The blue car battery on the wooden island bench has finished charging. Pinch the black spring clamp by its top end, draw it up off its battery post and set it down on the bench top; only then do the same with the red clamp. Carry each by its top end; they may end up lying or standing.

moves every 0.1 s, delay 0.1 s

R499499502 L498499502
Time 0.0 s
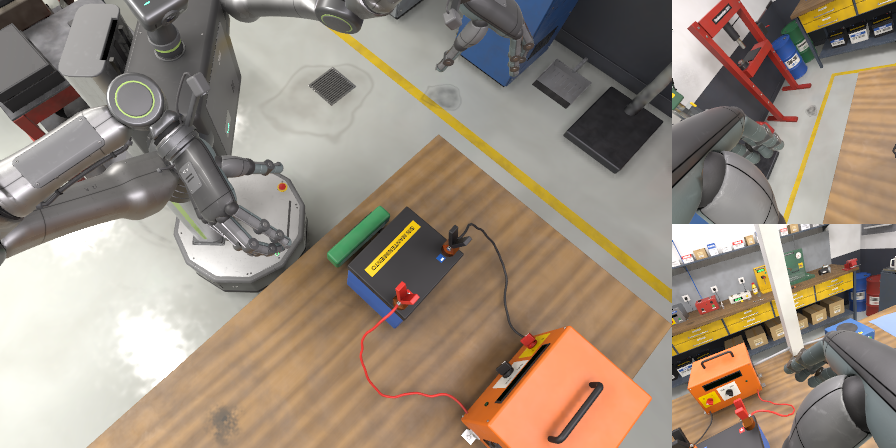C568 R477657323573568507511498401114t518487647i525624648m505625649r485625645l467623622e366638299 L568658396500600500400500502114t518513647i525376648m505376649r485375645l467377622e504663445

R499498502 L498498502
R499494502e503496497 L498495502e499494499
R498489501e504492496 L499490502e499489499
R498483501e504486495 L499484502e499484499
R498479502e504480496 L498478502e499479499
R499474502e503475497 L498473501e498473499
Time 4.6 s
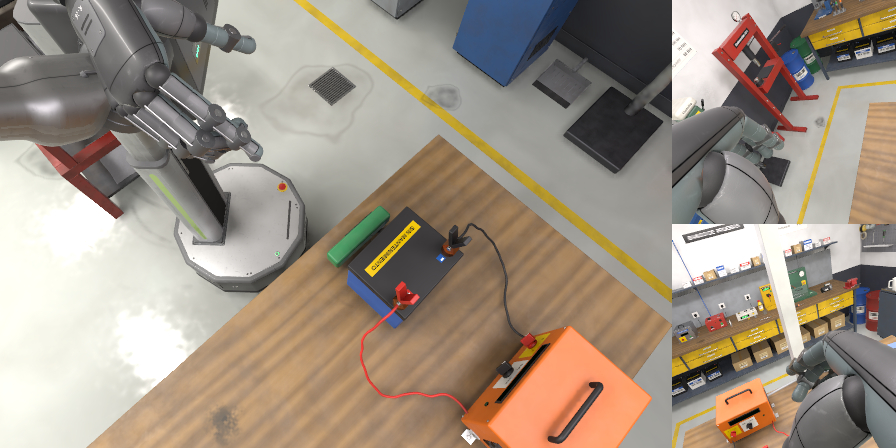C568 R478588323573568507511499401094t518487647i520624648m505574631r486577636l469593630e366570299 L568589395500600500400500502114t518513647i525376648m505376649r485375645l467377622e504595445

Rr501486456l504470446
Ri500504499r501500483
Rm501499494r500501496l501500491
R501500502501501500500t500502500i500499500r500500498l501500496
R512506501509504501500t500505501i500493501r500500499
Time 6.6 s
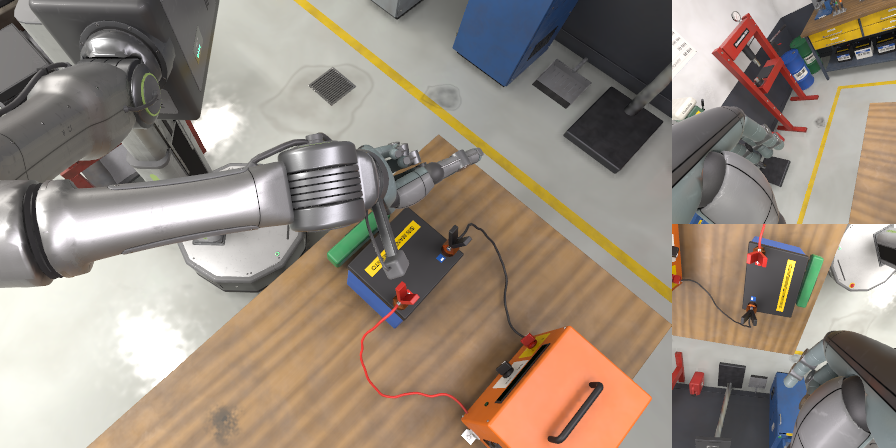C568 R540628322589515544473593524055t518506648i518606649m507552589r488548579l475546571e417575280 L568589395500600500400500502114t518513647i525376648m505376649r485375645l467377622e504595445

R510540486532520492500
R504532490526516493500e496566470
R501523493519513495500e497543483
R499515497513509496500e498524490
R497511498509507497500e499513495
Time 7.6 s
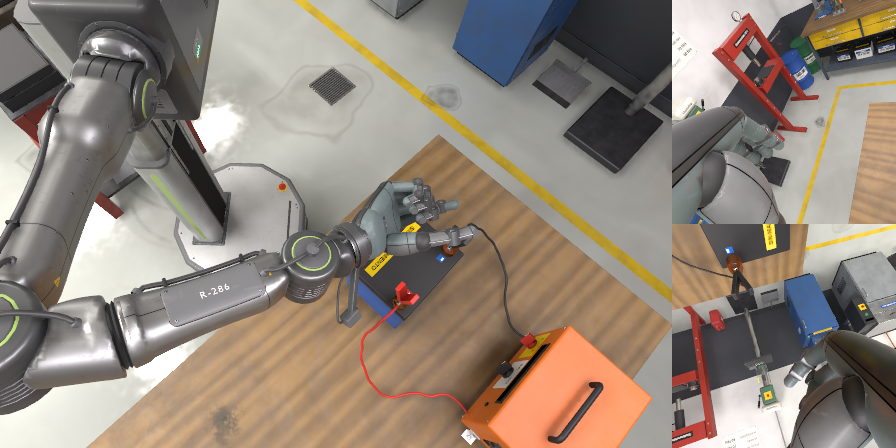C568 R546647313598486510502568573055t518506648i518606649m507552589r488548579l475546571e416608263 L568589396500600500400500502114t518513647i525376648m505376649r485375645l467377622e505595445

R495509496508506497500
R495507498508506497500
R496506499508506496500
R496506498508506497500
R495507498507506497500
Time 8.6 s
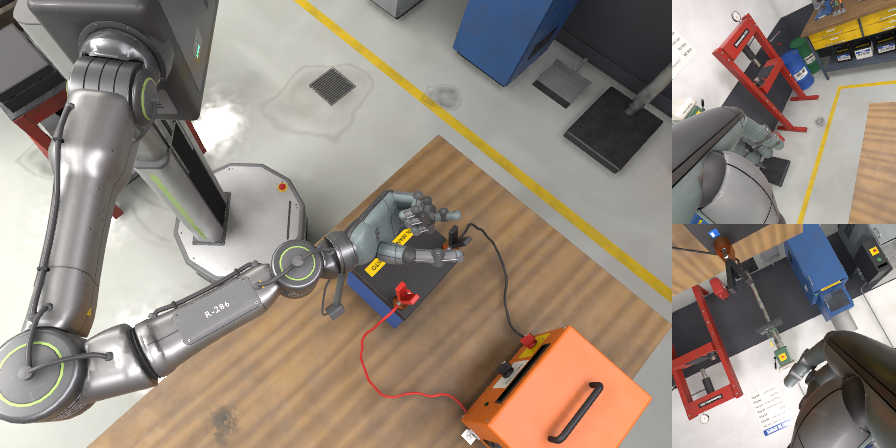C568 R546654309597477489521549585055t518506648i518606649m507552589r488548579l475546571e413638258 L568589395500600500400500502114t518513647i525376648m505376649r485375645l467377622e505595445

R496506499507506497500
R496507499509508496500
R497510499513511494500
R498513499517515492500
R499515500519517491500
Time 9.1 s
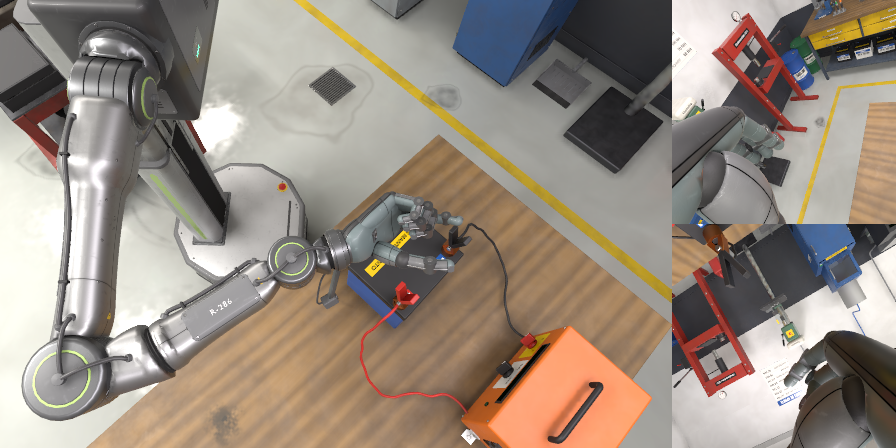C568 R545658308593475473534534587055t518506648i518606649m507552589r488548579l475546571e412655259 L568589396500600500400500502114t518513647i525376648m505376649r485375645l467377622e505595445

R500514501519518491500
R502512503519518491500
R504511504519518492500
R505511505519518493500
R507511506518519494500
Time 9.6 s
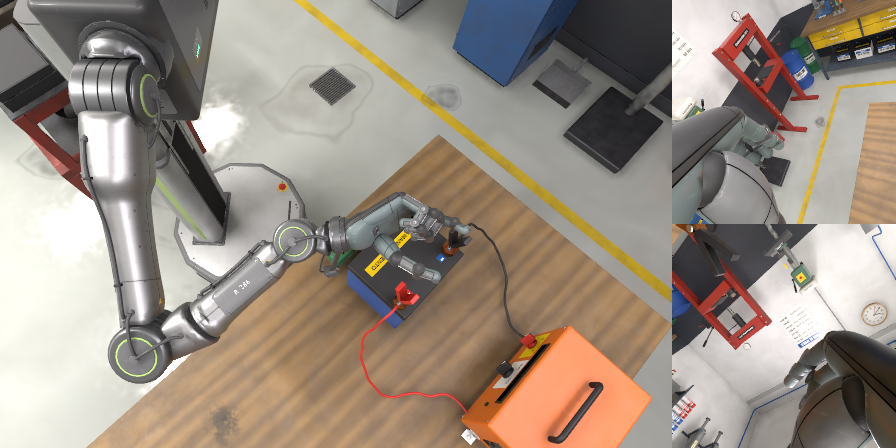C568 R546664306579476444559505581055t518506648i518606649m507552589r488548579l475546571e417695273 L568589395500600500400500502114t518513647i525376648m505376649r485375645l467377622e505595445

R509512507518519495500
R511512509519519495500
R512512510519519496500
R513514512520520497500
R515515515520521499500
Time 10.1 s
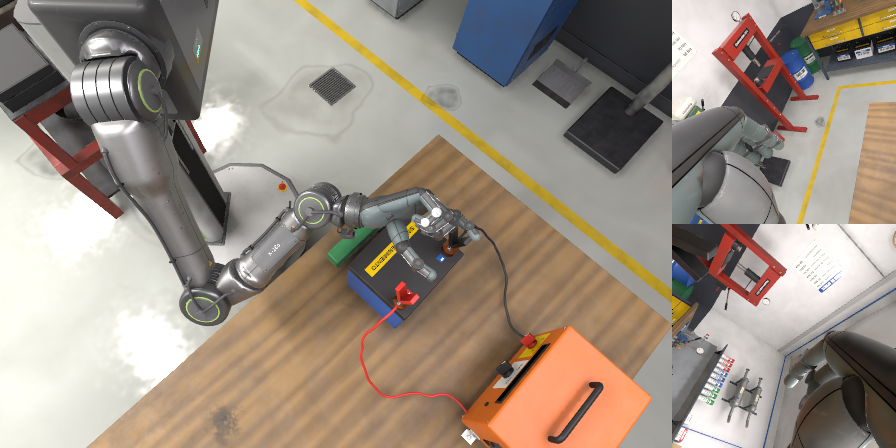C568 R550670307559490420578481560055t518506648i518606649m507552589r488548579l475546571e433724302 L568589395500600500400500502114t518513647i525376648m505376649r485375645l467377622e505595445

R516516517521522500500
R518517520522523501500
R519518524523526501500
R520520528524529502500
R521521533525533501500
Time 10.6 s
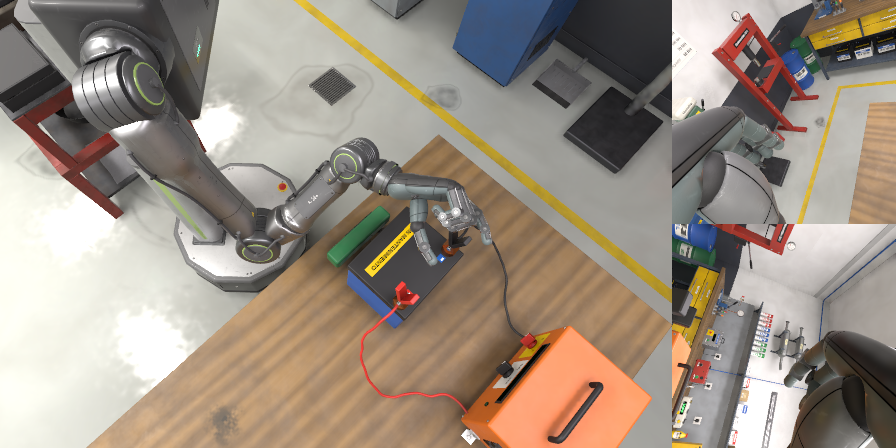C568 R556679314530518406592468523055t518506648i518606649m507552589r488548579l475546571e456734338 L568589396500600500400500502114t518513647i525376648m505376649r485375645l467377622e504595444

R522521537525538499500
R523520538524540497500
R523520535521540496500
R522519528519536496500
R519519520516530497500
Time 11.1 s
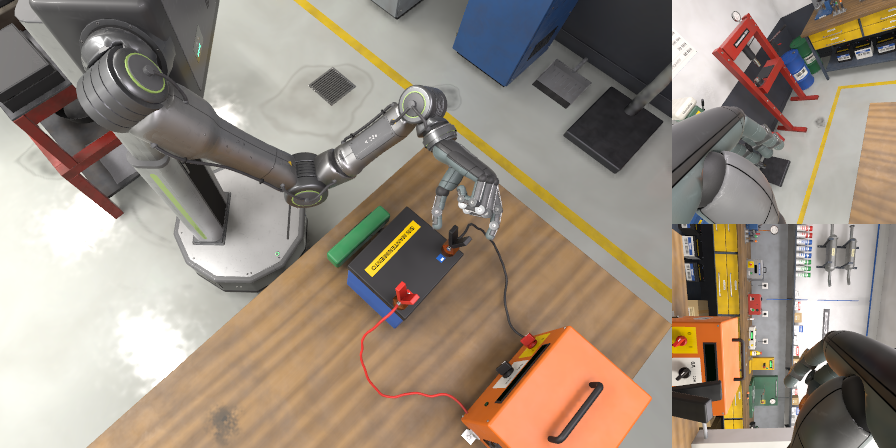C568 R564690328482551416587469463055t518506648i518606649m507552589r488548579l475546571e481722368 L568589396500600500400500502114t518513647i525376648m505376649r485375645l467377622e504595444

R514515512513522498500
R507509507
R502503504504505500500
R499499502
hold
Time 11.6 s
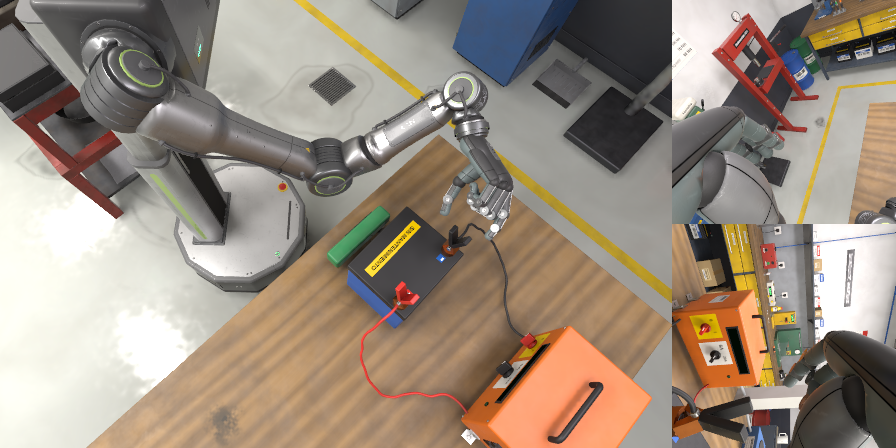C568 R568696333464562430574474438055t518506648i518606649m507552589r488548579l475546571e495710371 L568589395500600500400500502114t518513647i525376648m505376649r485375645l467377622e504595444

hold
hold
hold
R498498501
hold
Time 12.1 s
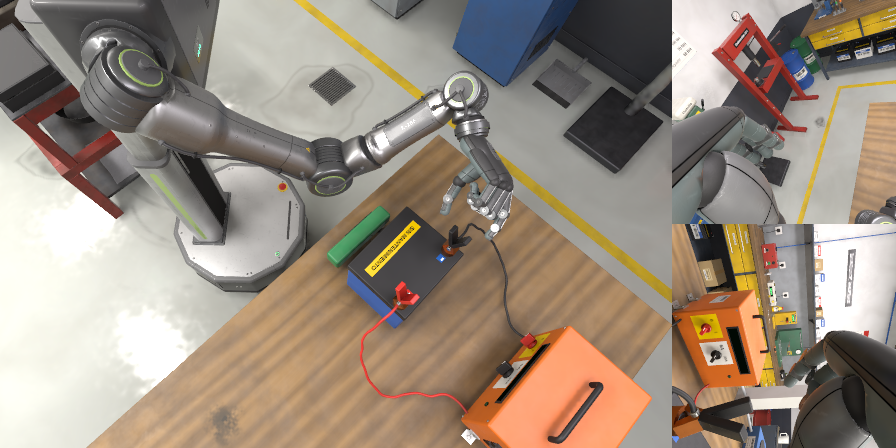C568 R568696333464562430575474438055t518506648i518606649m507552589r488548579l475546571e495709370 L568589395500600500400500502114t518513647i525376648m505376649r485375645l467377622e504595444

R497497502
R498498502
hold
hold
R499510499t500501500i500499500
R499521497t500504500i500496500
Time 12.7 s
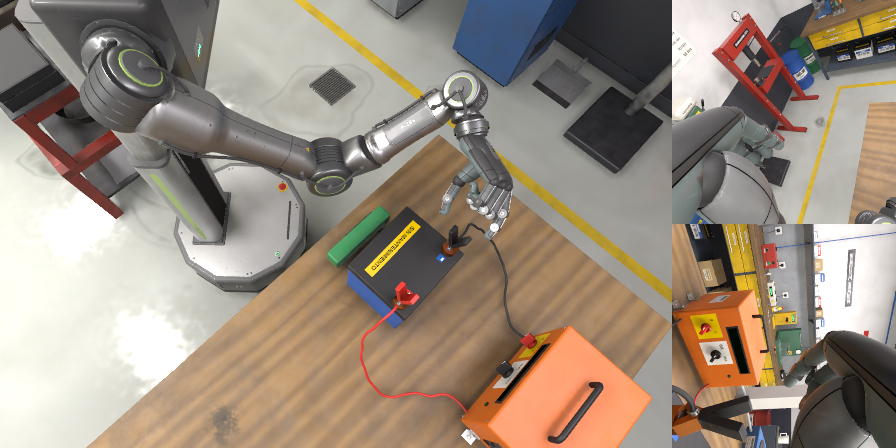C568 R567696333464562430575474438055t518506648i518606649m507552589r488548579l475546571e495709370 L568589395500600500400500502114t518513647i525376648m505376649r485375645l467377622e504595444

R498531495
R498532494t500504500i500496500
R499527495t500504500i500496500
R499520497500501499500t500504500i500495500
R499511499t500504500i500495500
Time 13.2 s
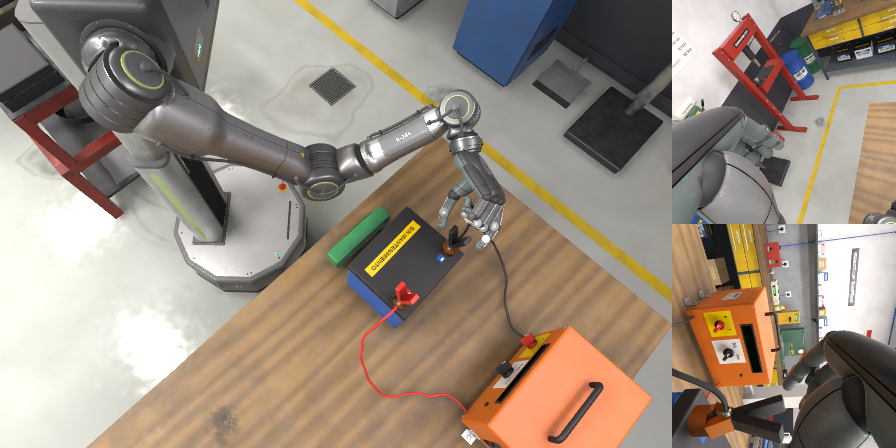C568 R568708331464562431574475438046t518511648i518600649m507552589r488548579l475546571e491714369 L568589395500600500400500502114t518513647i525376648m505376649r485375645l467377622e504595444

Rt500504500i500495500
Rt500504500i500495500
Rt500504500i500495500
Rt500504500i500495500
Rt500504500i500495500
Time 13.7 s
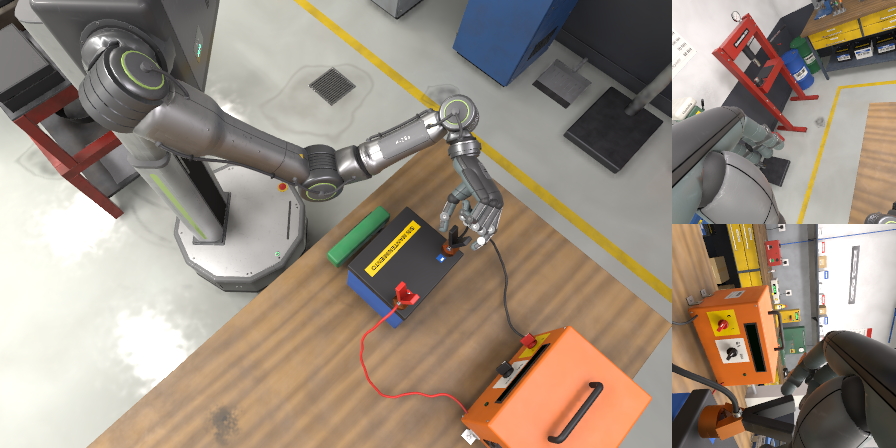C568 R568710330464562431574474438036t518517648i518592649m507552589r488548579l475546571e490715369 L568589396500600500400500502114t518513647i525376648m505376649r485375645l467377622e504595444

Rt500504500i500495500
Rt500504500i500495500
Rt500504500i500495500
Rt500504500i500495500
Rt500505500i500494500
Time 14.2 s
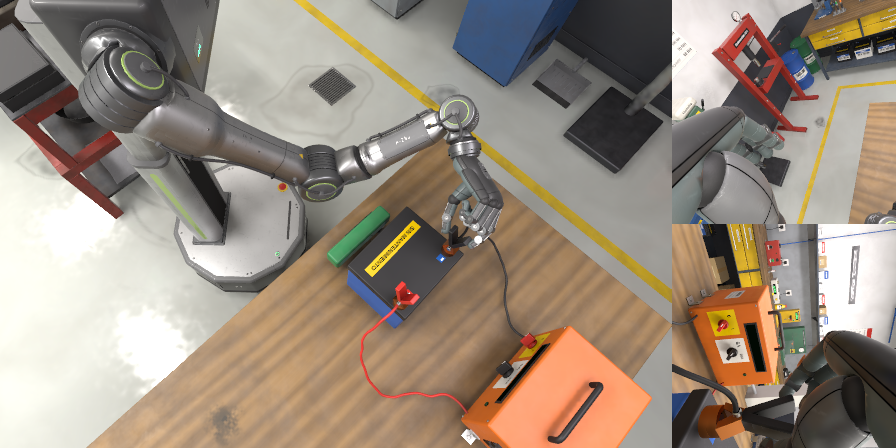C568 R568710330464562431574474438027t518523648i519585650m507552589r488548579l475546571e490715369 L568589395500600500400500502114t518513647i525376648m505376649r485375645l467377622e504595444

Rt500505500i500499500
Rt499505500
R498498501t500506499i500492498m500500499r500500499
R498498501t501515496i502481495m500500496r500500497l500501498
Rt502523494i503474492r500500496l501500497
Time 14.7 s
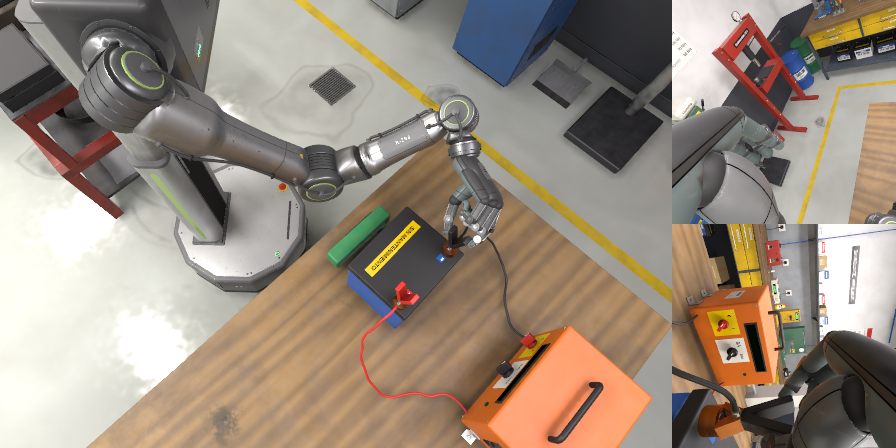C568 R568710330464562431574474438021t518528648i518582649m507552588r488548579l475546571e490715369 L568589395500600500400500502114t518513647i525376648m505376649r485375645l467377622e504595444

R498494501t502524493m500500496l501500497
R499489501t502526493i503476493m500500496r500500496l501501497
R499481501m500500496l501501497
R499476501t503528492i503474491m500500496r500500497l500500497
R499472501t504532490i504470489m500500496r500501497l500500497
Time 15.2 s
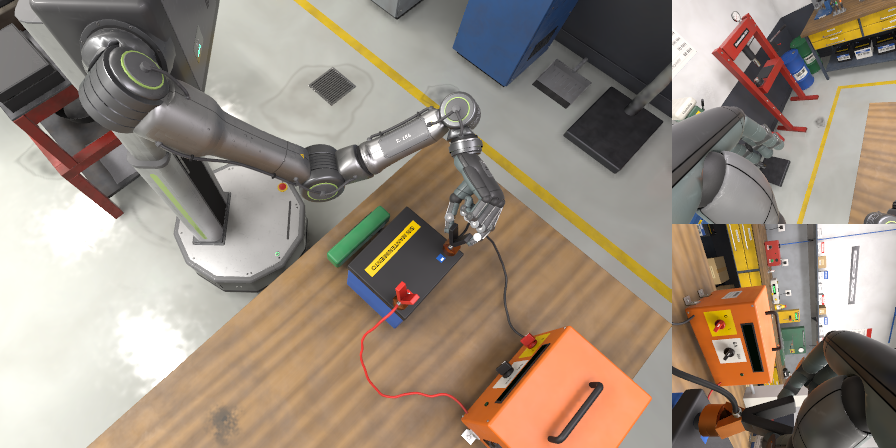C568 R568707330464562431574474438019t517528648i519579649m508552581r489548573l475547566e491714369 L568589395500600500400500502114t518513647i525376648m505376649r485375645l467377622e504595444

R499473501t505536488i505466487m500500496r500501497
R498480501t504537487i506466486m500500497r500501497l500501497
Rt504538486i505464485m500501497r499501497
R498495502t504540485i502463483l500501498
Rt505540485m500501498r499501498l500501499
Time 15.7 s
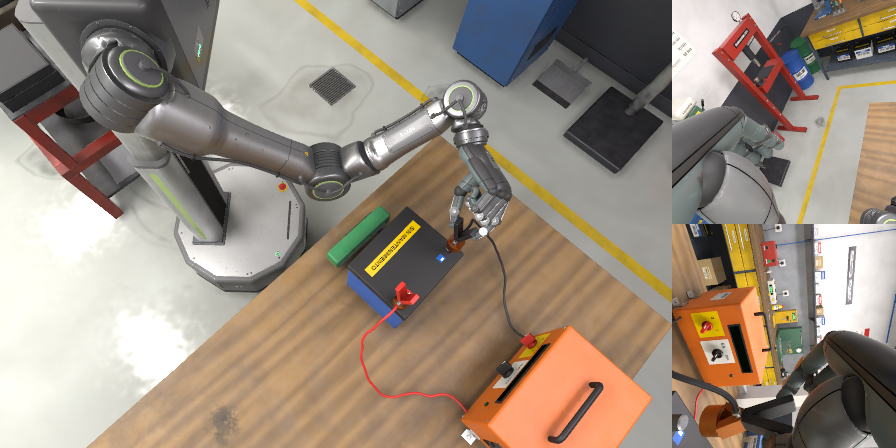C568 R567699330464562431574474438019t518529648i518579649m508553576r488549568l475548562e494711368 L568589395500600500400500502114t518513647i525376648m505376649r485375645l467377622e504595444

Ri507463484r500502499l500501499
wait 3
R498498502
hold
hold
R506500511498499492500
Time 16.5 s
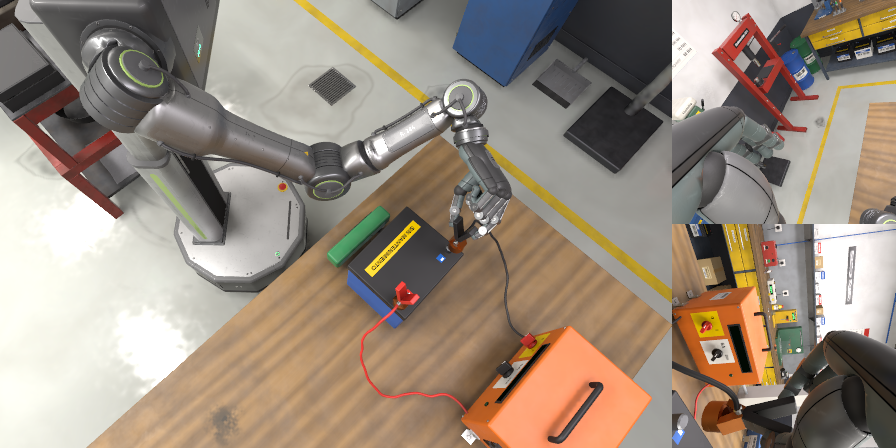C568 R567699330464562431574474438019t519529648i518579649m508553574r488551567l474549560e494711368 L568589395500600500400500502114t518513647i525376648m505376649r485375645l467377622e504595444

R515503520497499483500
R523507529497499475500
R527509533498500471500
R528514534500501469500
R528519534502501468500
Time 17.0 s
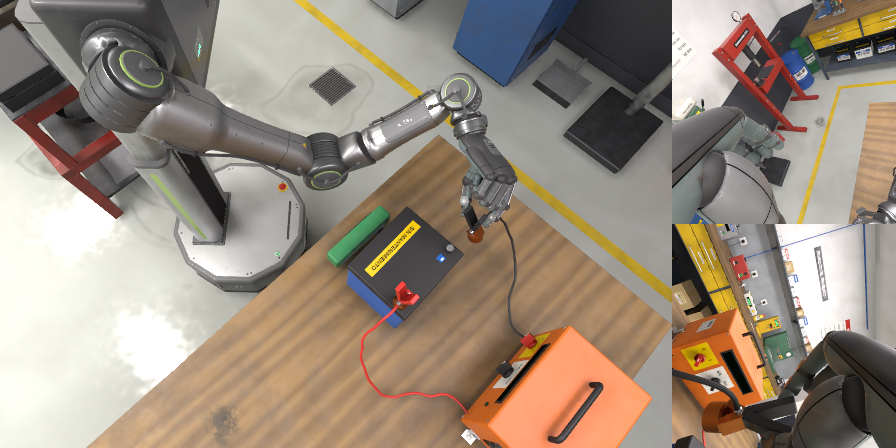C568 R576702339482568429564453439019t519529648i518579649m508553574r488551567l474549560e492712375 L568589396500600500400500502114t518513647i525376648m505376649r485375645l467377622e504595444

R527525531505502468500t503540485r500501499l500501500
R525531529507502469500
R521538525509503469500
R517544521511504470500
R512550516513505471500
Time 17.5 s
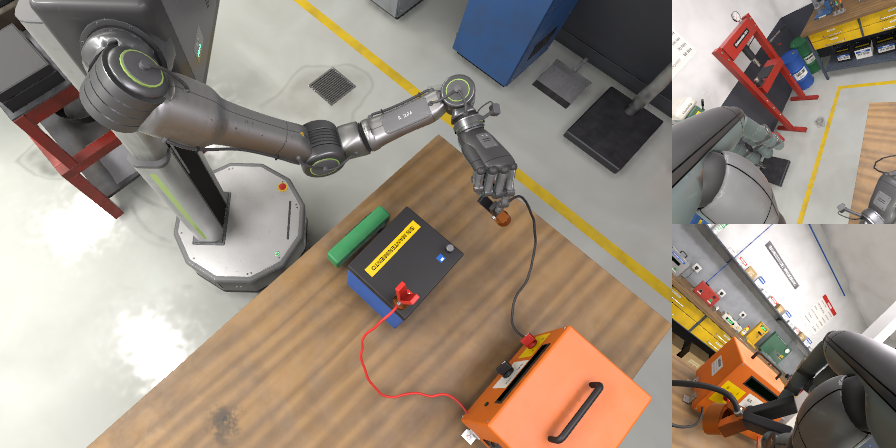C568 R589715351511575435536436432019t518529648i518579649m508553574r488552566l474550560e490712384 L568589395500600500400500502114t518513647i525376648m505376649r485375645l467377622e504595444

R507554512516505472500
R503557507518505473500
R499559503519506474500
R497559500521507476500
R496559498522507478500
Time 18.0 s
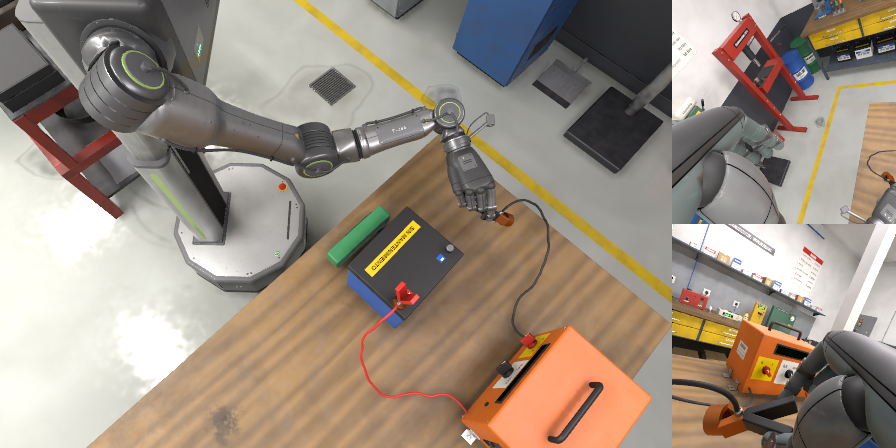C568 R593739356537579452506446416019t518529648i518579649m508553574r488552566l474550560e486716385 L568589396500600500400500502114t518513647i525376648m505376649r485375645l467377622e504595444

R496556498522506481500
R496552498521506483500
R496544499519505487500
R497537499516504491500
R497527500510502495500
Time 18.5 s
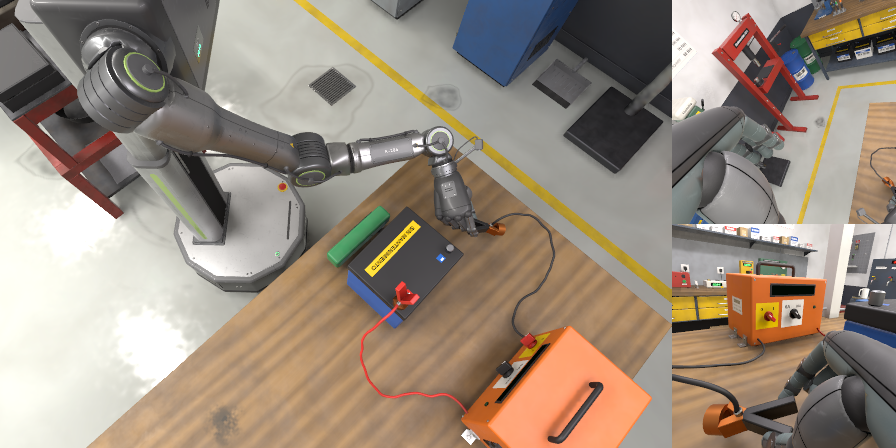C568 R593762355554579472487474404019t518529648i518578649m508553574r488552566l474550560e482720381 L568589395500600500400500502114t518513647i525376648m505376649r485375645l467377622e504595444

R498519500
R498511501
hold
hold
hold
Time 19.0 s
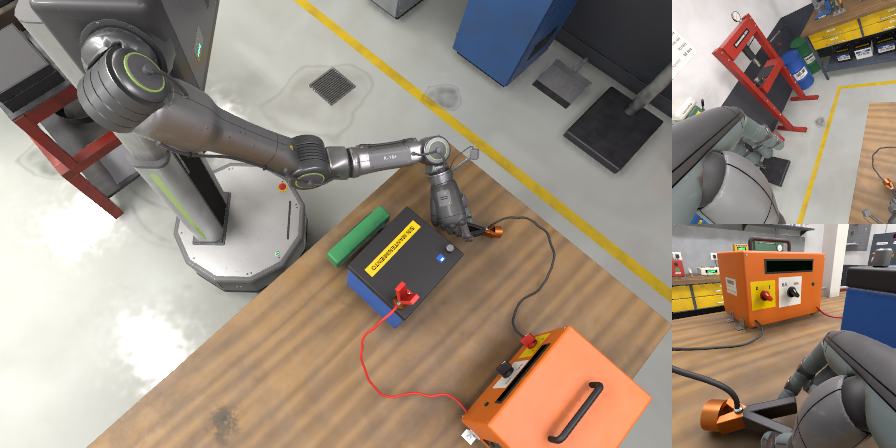C568 R593769355556579476485481403019t518529648i518579649m508553574r488552566l474550560e482720380 L568589395500600500400500502114t518513647i525376648m505376649r485375645l467377622e504595444

hold
Rt502534488i506468487
R499499501t500515496i502486496
Rt501499500i497500500
R498497501i495502500
R498489501t503498501i498502500
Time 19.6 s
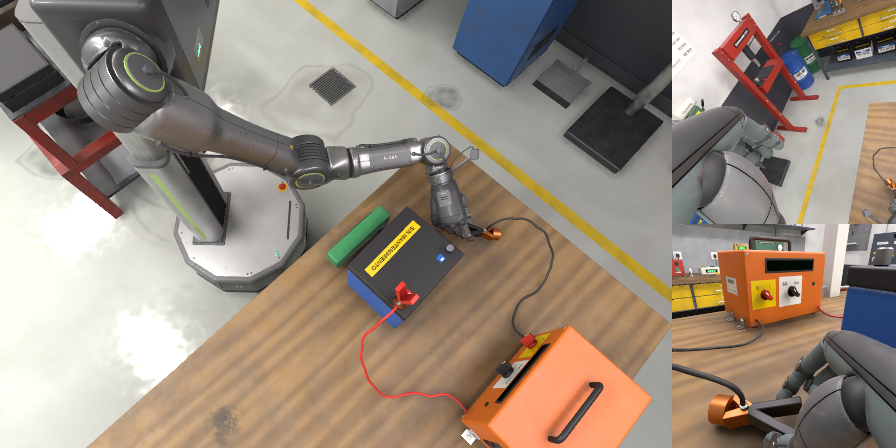C568 R593769355556579476486481403019t517529648i519579649m508553574r488552566l474550560e482720380 L568589395500600500400500502114t518513647i525376648m505376649r485375645l467377622e504595444

R498478501t501499500
R499462501t500497500i498503500
R499448501500499500500t500495500i499506500m500499506r500498505l501498504
R499437500500495499500t500493500i500510500m500499507r500498504l501497506
R498432500501491498500t500492500i500511500m500501508r500498508l500498504
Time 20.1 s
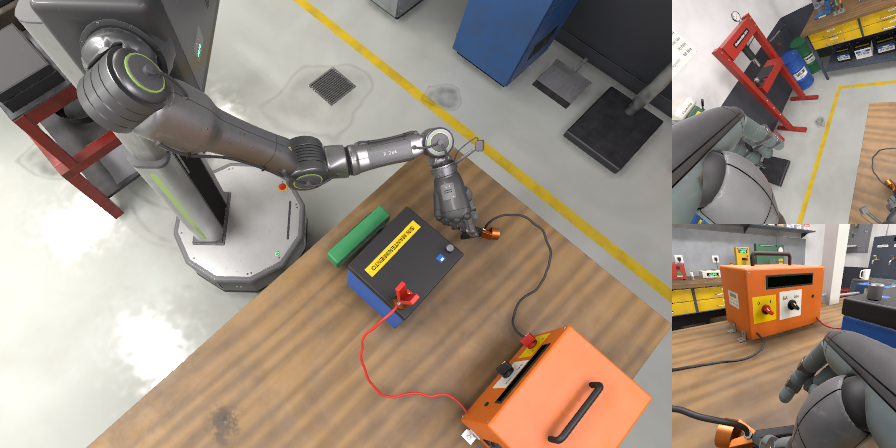C568 R593756355556579477486481403026t518524648i518584649m508552578r488550569l474549563e481721379 L568589395500600500400500502114t518513647i525376648m505376649r485375645l467377622e504595444

R497427499501487498500t500491500i500512500m500500507r500500505l501499506
R497422498501485497500t500490500i500511500m500499506r500500504l501499505
R497419497500484497500i500507500m500499504r500500502
R495418495500483497500m500500502r500500502l500500502
R489420489501483497500r500499502
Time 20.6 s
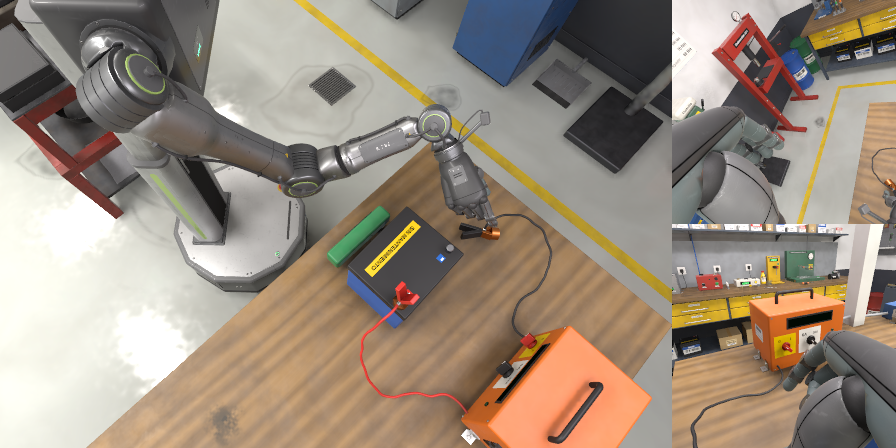C568 R592726355562578489505483402047t518511648i518600649m508552587r488549576l475546570e479724376 L568589395500600500400500502114t518513647i525376648m505376649r485375645l467377622e504595444

R480423482501483497500m500500501
R468433471501483497500r500499501
R458445461501483497500r500499501
R452463455501484497500
R451478454501485497500
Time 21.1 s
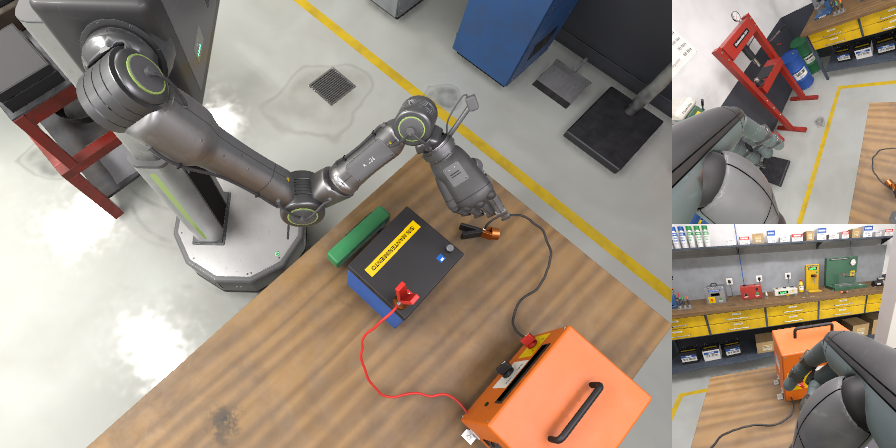C568 R582697345566575506527484405048t518511648i518600649m508552588r489548578l475547571e480723357 L568589396500600500400500502114t518513647i525376648m505376649r485375645l467377622e504595444

R452489455501486498500
R454496458501487498500
R456499460501487499500
R458501462501488499500
R460501464501489499500
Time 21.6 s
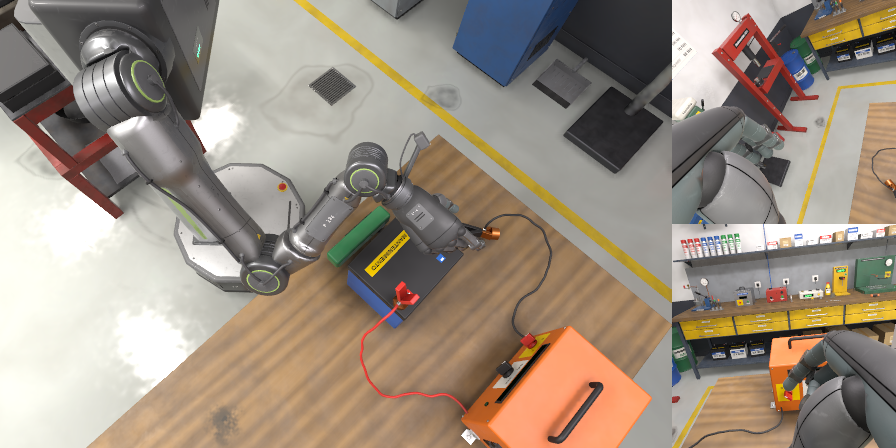C568 R563694327566573519545483412048t518511648i518600649m508552588r489548579l475547571e463721317 L568589395500600500400500502114t518513647i525376648m505376649r485375645l467377622e504595444

R462501465502489499500
R464501467502490499500
R465501467502490499500
R466501468501491499500
R467501469501491498500
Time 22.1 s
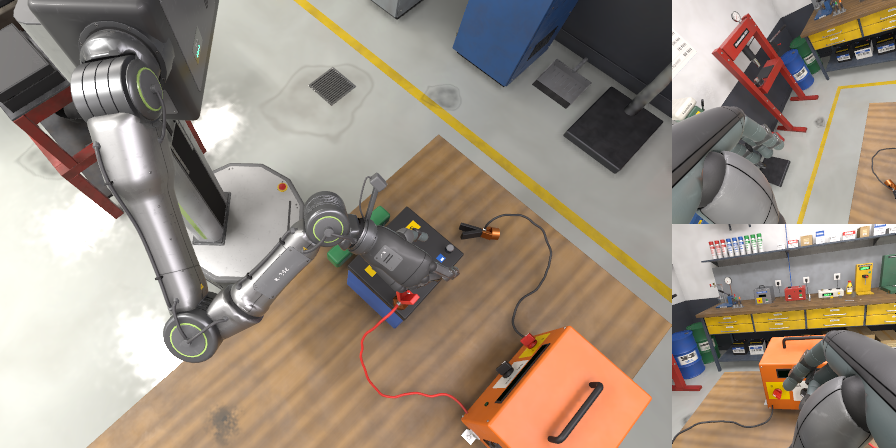C568 R549694313563571530557483420048t518511648i518600649m508552588r489548579l475547571e436703282 L568589395500600500400500502114t518513647i525376648m505376649r485375645l467377622e505595445

R467501470501491498500
R467502470501493499500
R467502470501495499500
R468503470501496500500
R470505473
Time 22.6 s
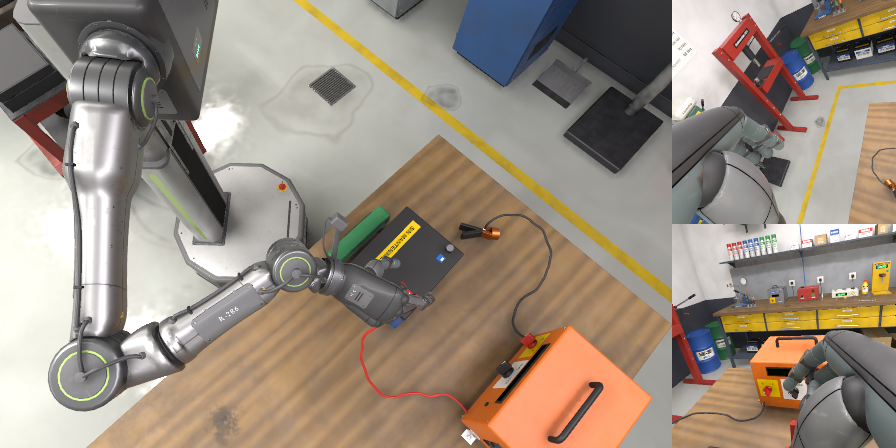C568 R535695300562570537564482426048t518511648i518600649m508552588r489548579l475547571e410670262 L568589395500600500400500502114t518513647i525376648m505376649r485375645l467377622e505595445

R475510477
R481513483500499500500
R488510489500499500500
hold
R497500499
